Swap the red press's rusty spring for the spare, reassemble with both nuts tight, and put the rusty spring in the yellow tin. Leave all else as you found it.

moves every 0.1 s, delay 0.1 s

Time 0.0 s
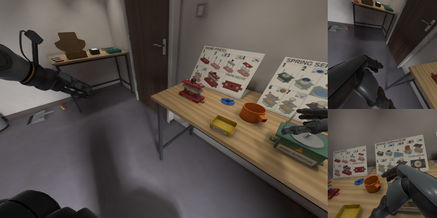C537 R604561321465564568583488554096t517487622i529606624m506607625r482607621e624568195 L429551354573563527557466425096t517513622i529394624m506393625r482393621e383576265 E525536

hold
R500499500 L500499500
R500495500e500495500 L500495500e500495500
R500490500e500490500 L500490500e500490500
R500485500e500485500 L500485500e500485500
R500482500e500482500 L500482499e500482500
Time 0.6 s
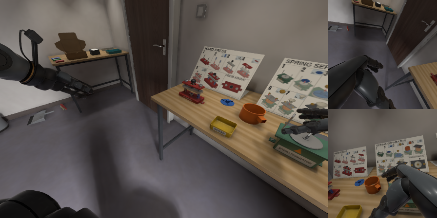C537 R604561321465564568583488554096t517487622i529606624m506607625r482607621e624567195 L429551354573563527557466425096t517513622i529394624m506393625r482393621e383576265 E525536

R500478500e500479500 L500478500e500479501
R500474500e501477501 L500474500e499476502
R500476500e500478501 L500476500e499478502
R500480500e500481500 L500480500e500481500
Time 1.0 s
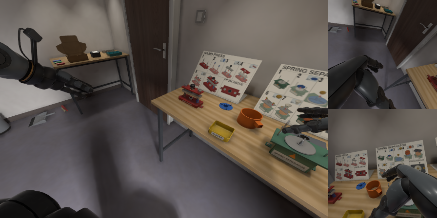C537 R604559322465564568583487554096t517487622i529606624m506607625r482607621e624567196 L429549354573563527557466425096t517513622i529394624m506393625r482393621e382575265 E525536

R500479500e500480500 L500479500e500480500
R500480500e500480499 L500480500e500480499
R500481499e500480499 L500481500e500480499
R500481499e500481499 L500481500e500481499
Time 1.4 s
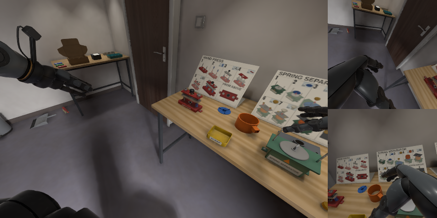C537 R604559322465564568583488554096t517487622i529606624m506607625r482607621e624567196 L429549354573563527557466425096t517513622i529394624m506393625r482393621e382575265 E525536

R500480500e500480500 L500479500e500480500
R500479500e500479500 L500479500e500479500
R500479500e500479500 L500480500e500480500
R500481500e500480500 L500481499e500481499
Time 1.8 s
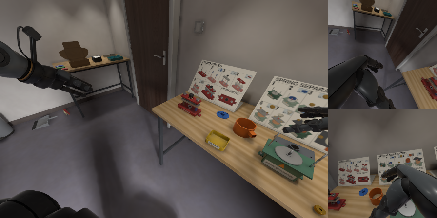C537 R604559321465564568583488554096t517487622i529606624m506607625r482607621e624567196 L429549354573563527557466425096t517513622i529394624m506393625r482393621e382575265 E525536

R500480500e500480500 L500480499e500481500
R500481500e500481500 L500481500e500481500
R500482500e500482500 L500482501e500482500
R500482500e500482500 L500481500e500481500
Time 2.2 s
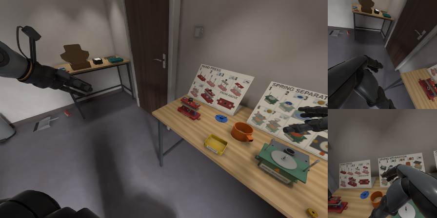C537 R604559321465564568583488554096t517487622i529606624m506607625r482607621e624567196 L429549354573563527557466425096t517513622i529394624m506393625r482393621e382575265 E525536

R500480500e500481500 L500480500e500481500
R500480500e500480500 L500481500e500481500
R500482500e500481500 L500482500e500482499
R500482500e500481500 L500482500e500481499
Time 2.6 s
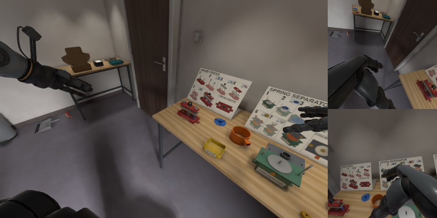C537 R604559321465564568583488554096t517487622i529606624m506607625r482607621e624567196 L429549354573563527557466425096t517513622i529394624m506393625r482393621e382575265 E525536

R500481500e500481500 L500481500e500481500
R500480500e500481500 L500480499e500481501
R500481500e500482500 L500481500e500481500
R500484500e499483499 L501484500e501483498
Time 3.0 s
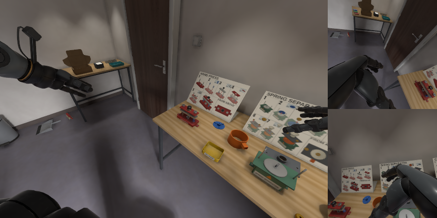C537 R604559321465564568583488554096t517487622i529606624m506607625r482607621e624566196 L429549354573563527557466425096t517513622i529394624m506393625r482393621e382574265 E525536

R500489500e499485498 L500489500e501486497
R500494500e499491498 L500493500e500492498
hold
R500499500 L500499500
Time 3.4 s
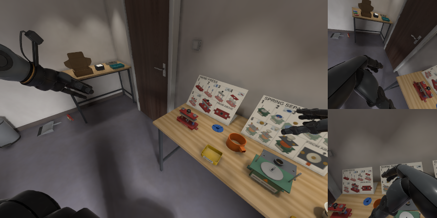C536 R604561322465564568583488554096t517487622i529606624m506607625r482607621e624568195 L429551354573563527557466425096t517513622i529394624m506393625r482393621e383576265 E525536

hold
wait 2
Lm500504500
Lm500524498r501516502
Lm500550481r504543493
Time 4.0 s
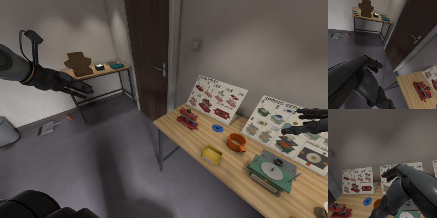C537 R604561321465564568583488554096t517487622i529606624m506607625r482607621e624568195 L429551354573563527557466425096t517513622i529394624m506396625r482394621e383576265 E525536

Li500501500m500554457r505561466
Lm500533458r503546449
Lm500512475r501521460
Lr500504482
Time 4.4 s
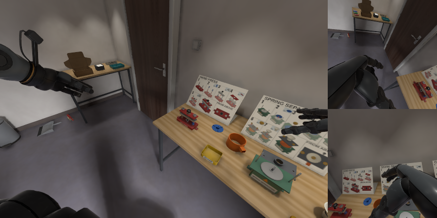C537 R604561321465564568583488554096t517487622i529606624m506607625r482607621e624568195 L429551354573563527557466425071t517513622i529395624m506455582r487459580e383576265 E525536

Lm500501495r500501493
Lt500499500i499504501r500499495
Lt500493502i499512502
Lt500488502i498516501
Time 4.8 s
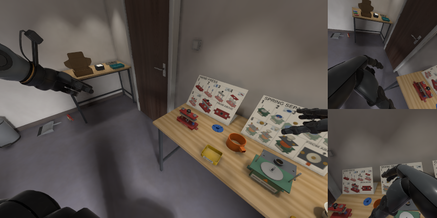C537 R604561321465564568583488554096t517487622i529606624m506607625r482607621e624568195 L429551354573563527557466425069t517513622i529398624m506456575r487460568e383576265 E525536

Lt500486501i499513500
Li499511499
Li499512500
Lt500495499i499513500
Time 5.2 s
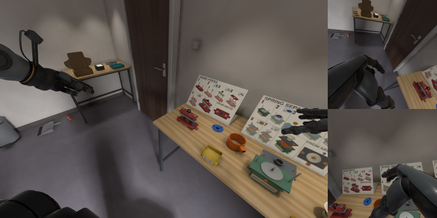C537 R604561321465564568583488554096t517487622i529606623m506607625r482607621e624568195 L429551354573563527557466425046t517497625i527414625m506456575r487460567e383576265 E525536

Lt500490500i500506501
Lt500488500i500505500 B500500501
Lt500490500 B500500508
Lt500491500 B500500520
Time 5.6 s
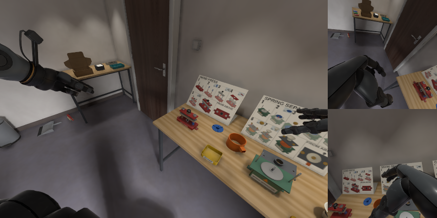C537 R604561321465564568583488554096t517487622i529606623m506607625r482607621e624567195 L429551354573563527557466425029t517487624i526426625m506456575r487460567e383576265 E525536

L499500500t500497500i499508499m500500499r500500499 B500500534
R498500501 L498500500500499500500t500501500i500501500m500500499r500501500 B500500545
Lt500498500m500501500r500501500 B500500554
L498500499m500500501r500500501 B500500561
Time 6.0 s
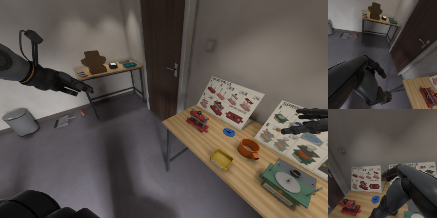C537 R604561322465564568583488554096t517487622i529606624m506607625r482607621e623568193 L429551354573563528558466426023t517483624i526430625m506456574r487460567e384576267 E525536

B500500568
R500499500 B500500573
B500500575
R499500500 Lr500500499 B500500576
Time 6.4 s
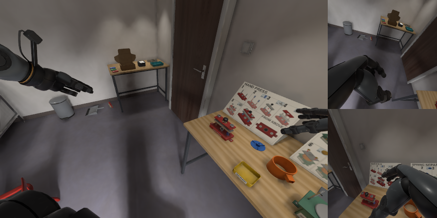C537 R604561322465564568583488554096t517487622i529606623m506607625r482607621e623567192 L428551354573563528558466426021t517480624i526428625m506456575r487460567e384576268 E525536

B500500575
B500500572
B500500566
B500500559
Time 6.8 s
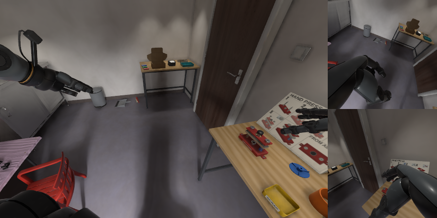C537 R604561322465564568583488554096t517487622i529606623m506607625r482607621e623567192 L428551354573563528558466426021t517480624i526428625m506456575r487460566e384576267 E525536

B500500551
L501500500 B500500540
R501500499 B500500528
L502500500 B500500516
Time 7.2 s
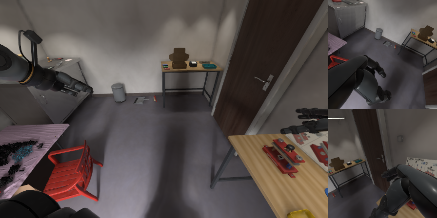C537 R604561322465564568583488554096t517487622i529606624m506607625r482607621e624567194 L429551354573563528558466426021t517480624i526428625m506456575r487460566e383576265 E525536

R502500499 B501500506
R502500499 L502499500 B507500500
B516500499
B526500499
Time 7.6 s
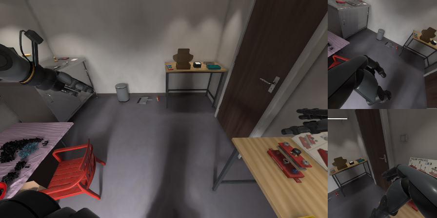C536 R604561322465564569583487554096t517487622i529606623m506607625r482607621e624568196 L429550354573563528558466426021t517480624i526428625m506456575r487460566e383576265 E525536

B535500500
B544500500
B551500500
B557500500
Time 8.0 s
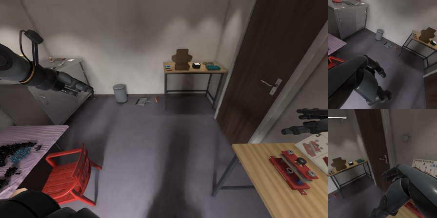C536 R604561321465564568583487554096t517487622i529606624m506607625r482607621e623568193 L429551354573563528558466426021t517480624i526428625m506456575r487460566e382576262 E525536

B562500500
B565500500
B567500500
B567500500
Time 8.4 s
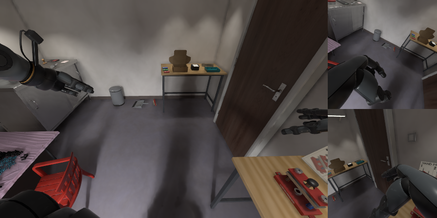C537 R604561321465564568583488554096t517487622i529606623m506607625r482607621e622567192 L429551354573563528558466426021t517480624i526428625m506456575r487460566e381576261 E525536

B566500500
B563500500
B559500500
B554500500
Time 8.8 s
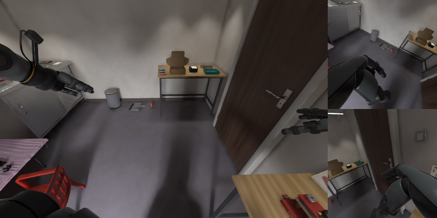C537 R604561321465564568583488554096t517487622i529606624m506607625r482607621e622567192 L429551354573563528558466426021t517480624i526428625m506456575r487460566e381576261 E525536

B547500500
B538500501
B529500501
B520500500
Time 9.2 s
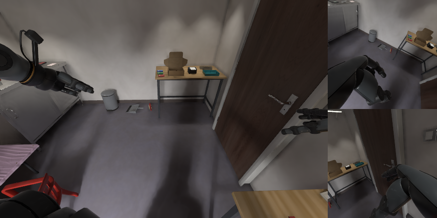C537 R604562321465564568583488554096t517487622i529606623m506607625r482607621e623567194 L429551354572563527558466426021t517480624i526428625m506456575r487460566e382576263 E525536

B510500500
B503500497
B500500491
B499500482
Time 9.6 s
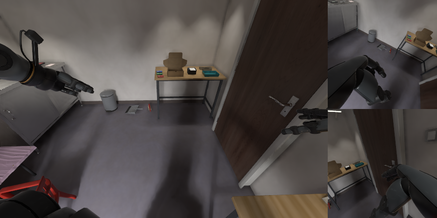C537 R604561321465564568583488554096t517487622i529606624m506607625r482607621e624567195 L429551354573563528558466426021t517480624i526428625m506456575r487460566e382576264 E525536

B499500472
R502500500 L502500502500501500500 B500500464
B500500457
L501500500 B500500450
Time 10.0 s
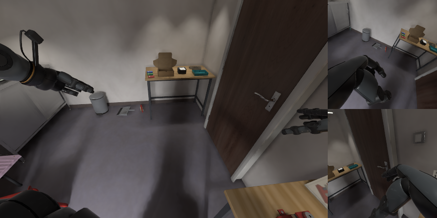C537 R604561321465564568583488554096t517487622i529606623m506607625r482607621e624567197 L429551354573563527557466425021t517480624i526428625m506456575r487460566e382576263 E525536

R500500499 L501500499 B500500443
B500500437
R501500499 B500500432
B500500428
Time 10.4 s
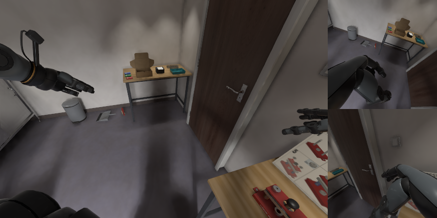C537 R604561321465564568583487554096t517487622i529606624m506607625r482607621e624568198 L429551354573563527557466425021t517480624i526428625m506456575r487460566e382576262 E525536

B500500424
B500500421
B500500419
B500500418
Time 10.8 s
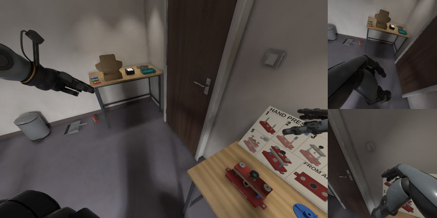C537 R604561321465564568583488554096t517487622i529606623m506607625r482607621e624568199 L429551354573563527557466425021t517480624i526428625m506456575r487460566e381576261 E525536

B500500418
B500500420
B500500422
B500500425
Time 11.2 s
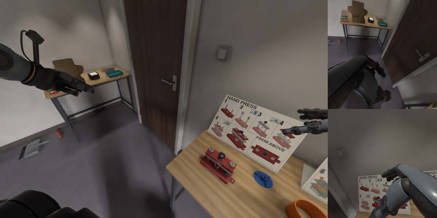C537 R604561321465564568583488554096t517487622i529606623m506607625r482607621e624568199 L429551354573563527557466425021t517480624i526428625m506456575r487460566e381576261 E525536

B500500429
B500500434
B500500439
B500500446
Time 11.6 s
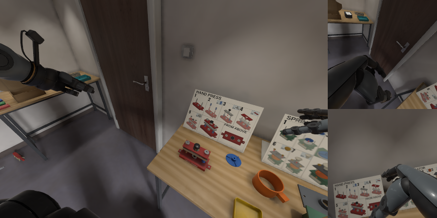C537 R604561321465564568583488554096t517487622i529606623m506607625r482607621e624568198 L429551354573563527557466425021t517480624i526428625m506456575r487460566e381576262 E525536

B500500453
R499500500 B500500461
L499500500 B500500468
R499500501 B500500477
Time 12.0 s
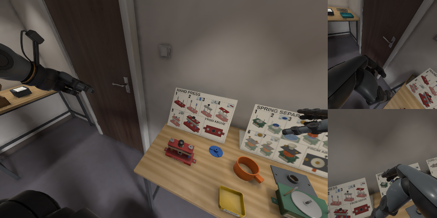C537 R604561321465564568583488554096t517487622i529606623m506607625r482607621e624568196 L429551354573563527557466425021t517480624i526428625m506456575r487460566e382576263 E525536

L499500499 B500500486
R499499501 L498500499 B500500494
hold
hold
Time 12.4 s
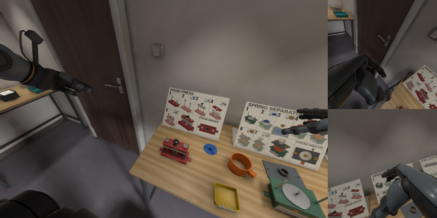C537 R604561321465564568583488554096t517487622i529606623m506607625r482607621e624567195 L429551354573563527557466425021t517480624i526428625m506456575r487460566e383576265 E525536

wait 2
E499500
E484504
E455512
E422522
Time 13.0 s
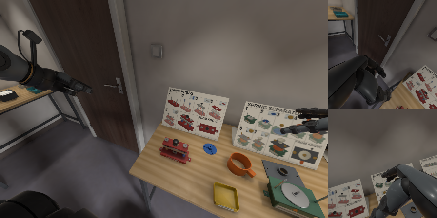C537 R603561322465564568583488555096t517487622i529606623m506607625r482607621e624567196 L428551354573563527558466426021t517480624i526428625m506456575r487460566e382576264 E524536

E396529
E386531
E395529
E423521
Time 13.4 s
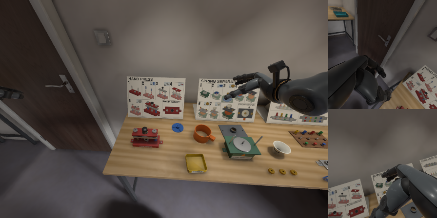C543 R559559356441564549555488583096t517487622i529606623m506607625r482607621e628565248 L386549316556563554582466454021t517480624i526428625m506456575r487460566e379574216 E501543

hold
hold
hold
hold
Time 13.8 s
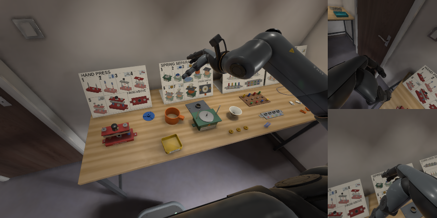C547 R526557368430564532532488594096t517487622i529606623m506607625r482607621e619564280 L368547285541563566591466476021t517480624i526428625m506456575r487460566e387573186 E486547

hold
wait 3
L503500503501501499500
L507500508503502496500
L513500514506502492500e500503502
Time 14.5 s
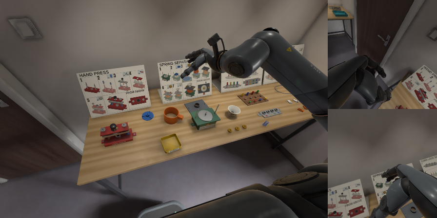C547 R524557368430564531531488594096t517487622i529606623m506607625r482607621e619564282 L368547285542561567591465476021t517480624i526428625m506456575r487460566e387573185 E486547

L518500520509503489500e501504501
L524498524511505485500e500506505
L529495527512506480500e498508509
L534493529513506475500e499510508
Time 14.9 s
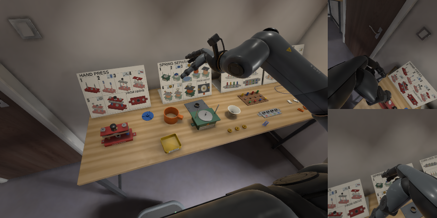C547 R524558368430564531531488594096t517487622i529606623m506607625r482607621e619564282 L378546294556542572581452465021t517480624i526428625m506456575r487460566e387575187 E486547

L537490530514505470500e500511508
L538485529514505464500e500512510
L536481527513505457500e500513512
L532479526511505451500e501515512
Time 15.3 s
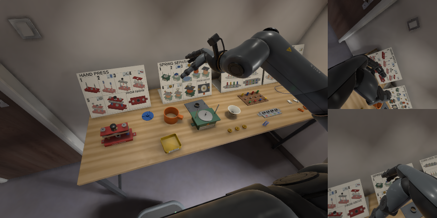C547 R524557368430564532531488594096t517487622i529606623m506607625r482607621e619564282 L394539308571496571548429448021t517480624i526428625m506456575r487460566e386579191 E486547

L525480526508505446500e502515514
L516483526503504441500e502516515
L507489528498504436500e502516516
L500501532492504434500e502516517
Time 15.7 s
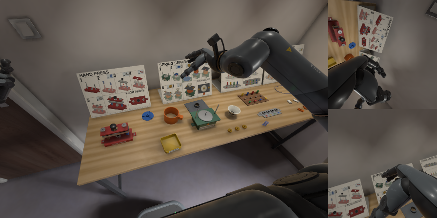C547 R524557368430564531531488594096t517487622i529606623m506607625r482607621e619564282 L403529319545438564478423440021t517480624i526428625m506456575r487460566e386584197 E486547

L496516536486504432500e503515517
L495534540481503431500e504515517
L500553542475503431500e504514517
L509570542470503432500
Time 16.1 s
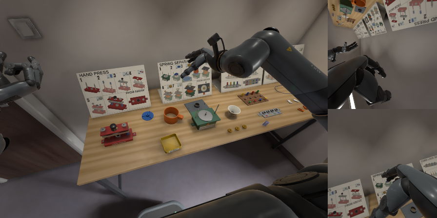C547 R524557368430564532531488594096t517487622i529606624m506607625r482607621e619564282 L399539336479442579415471456021t517480624i526428625m506456575r487460566e387591205 E486547

L511579538466500434500
L509577530465496439500e498502519
L508574522464492443500
L511571513464489448500
